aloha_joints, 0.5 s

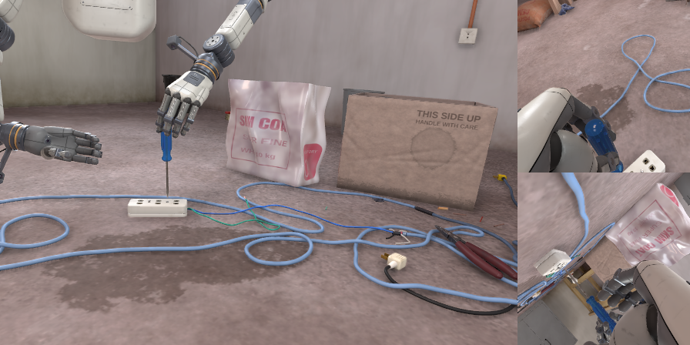R joints 26 20 -79 31 -4 66 -73, 391 -26 122, 74 67 3, -64 72 -28, 50, tips 15 14 124, 21 79 125, 4 79 125, -12 80 122, -27 82 109. L joints 74 55 -123 93 -19 -1 125, 432 156 200, -8 -35 -93, -93 37 -6, 11, tips 15 -33 124, 22 -59 126, 2 -60 124, -13 -52 122, -28 -55 109. Torso joints 15. Camera 1246 157 329, -93 25 -26, 24 97 7
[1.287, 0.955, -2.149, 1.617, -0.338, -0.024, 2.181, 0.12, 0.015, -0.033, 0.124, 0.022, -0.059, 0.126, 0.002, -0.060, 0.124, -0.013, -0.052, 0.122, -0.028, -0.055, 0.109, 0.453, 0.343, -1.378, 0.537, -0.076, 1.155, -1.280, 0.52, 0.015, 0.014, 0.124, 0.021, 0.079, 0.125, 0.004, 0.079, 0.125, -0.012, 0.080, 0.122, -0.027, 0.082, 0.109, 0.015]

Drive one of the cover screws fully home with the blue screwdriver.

[1.063, 0.810, -1.951, 1.907, 0.050, -1.199, 2.468, 0.01, 0.017, -0.062, 0.111, 0.020, -0.042, 0.120, 0.005, -0.045, 0.116, -0.013, -0.052, 0.122, -0.028, -0.056, 0.109, 0.453, 0.343, -1.378, 0.538, -0.076, 1.154, -1.280, 0.52, 0.015, 0.014, 0.125, 0.021, 0.079, 0.125, 0.004, 0.080, 0.125, -0.012, 0.080, 0.122, -0.027, 0.082, 0.109, 0.015]
